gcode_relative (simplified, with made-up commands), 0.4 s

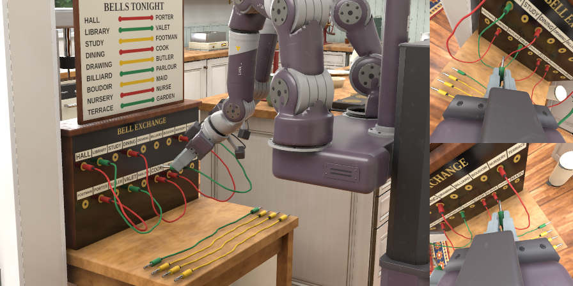R 487 -115 251, 70 -15 -70, -30 -95 -9, 13. L 437 101 227, 72 9 -69, 32 -92 22, 13. Base. Camera -532 1380 646, 55 -81 -22, -83 -56 1

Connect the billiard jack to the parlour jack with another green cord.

T1 G91 G1 X49.4 Y40.0 Z-4.7 A1.8 B-0.7 C13.9 S0.0
T2 G91 G1 X36.2 Y-50.7 Z-17.0 A-5.2 B-1.6 C-14.1 S0.0
